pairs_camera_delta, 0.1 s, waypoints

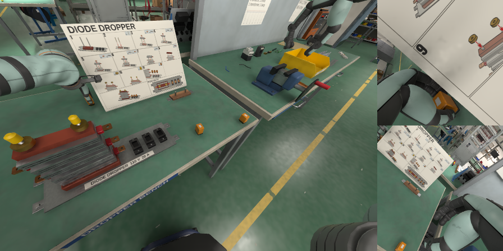R 252 -179 285, -9 65 76, -48 -69 54, 32, tips 12 17 104, 20 62 105, 5 62 105. L -420 -112 531, -9 65 76, 59 65 -48, 22, tips 13 -22 104, 20 -57 105, 5 -57 105. Base. Camera 397, 9 -65 -76

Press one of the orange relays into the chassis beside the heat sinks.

R: position x=+1 y=-1 z=+0 rotation rx=+0.2 ry=-0.4 rz=-0.2 grip=-1 thumb thumb_x=+0 thumb_y=+0 thumb_z=+0 index index_x=+0 index_y=+0 index_z=+0 | L: position x=+0 y=-4 z=-6 grip=-15 thumb thumb_x=+3 thumb_y=-26 thumb_z=-10 index index_x=-1 index_y=+13 index_z=-4 middle middle_x=+0 middle_y=+14 middle_z=-5 | base forward=+0 left=+0 turn_left=+0.0
